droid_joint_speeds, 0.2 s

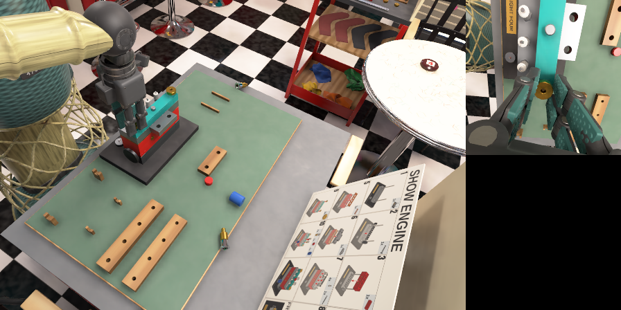R joints 122 29 73 121 115 77 2, 549 17 180, 0 0 -100, 99 -12 0, 21. Torso joints 559. Base. Camera 970 -282 724, -27 54 -80, 82 56 10

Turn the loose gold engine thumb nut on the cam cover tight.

[0.23, -0.07, -0.26, 0.01, 0.13, -0.23, 1.92, 1.00, 0.005, 0.000, 0.000, 0.00]
